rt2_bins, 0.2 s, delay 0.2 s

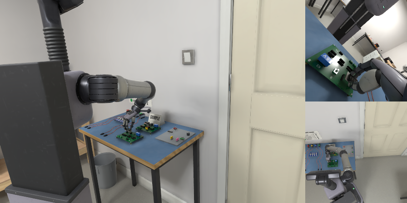R 474 -44 44, -11 11 -99, -80 58 15, 11, tips 10 26 104, 20 49 105, 6 51 105, -9 36 48. Base. Camera -525 -531 495, 92 29 -25, 28 -96 -7

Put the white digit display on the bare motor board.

0 128 128 126 128 128 128 254 128 128 128 128 128 128 128 128 128 128 128 128 128 128 128
